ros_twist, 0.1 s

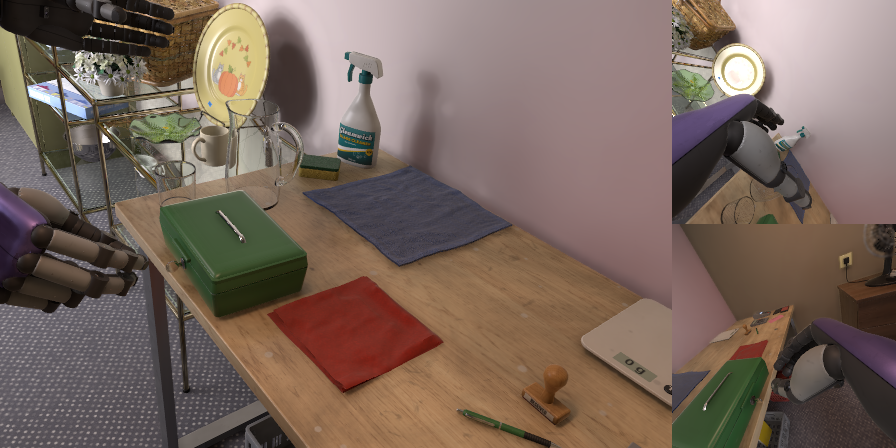R 710 -3 93, 82 13 -56, 20 -98 7, 18, tips 27 57 217, 41 101 219, 11 102 219, -17 71 114, -37 69 103. L 757 433 357, 88 -45 -11, -42 -88 21, 168, tips 26 18 216, 37 -182 218, 7 -183 219, -22 -184 213, -49 -181 180. Camera 777 -761 610, 28 81 -51, 96 -28 8

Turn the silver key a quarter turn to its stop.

right_twist: {linear: {x: 0.017, y: 0.119, z: -0.079}, angular: {x: -0.05, y: 0.03, z: -0.13}}
right_gripper: {position: 0.009}
right_thumb: {thumb_x: 0.000, thumb_y: 0.066, thumb_z: -0.020}
right_index: {index_x: -0.003, index_y: -0.043, index_z: -0.008}
right_middle: {middle_x: 0.000, middle_y: -0.041, middle_z: -0.008}
right_ring: {ring_x: 0.000, ring_y: 0.005, ring_z: -0.044}
right_little: {little_x: -0.001, little_y: 0.004, little_z: -0.022}
left_twist: {linear: {x: 0.002, y: 0.000, z: 0.000}, angular: {x: 0.00, y: 0.00, z: 0.00}}
left_gripper: {position: 0.168}
left_thumb: {thumb_x: 0.000, thumb_y: 0.000, thumb_z: 0.000}
left_index: {index_x: 0.000, index_y: 0.000, index_z: 0.000}
left_middle: {middle_x: 0.000, middle_y: 0.000, middle_z: 0.000}
left_ring: {ring_x: 0.000, ring_y: 0.000, ring_z: 0.000}
left_little: {little_x: 0.000, little_y: 0.000, little_z: 0.000}
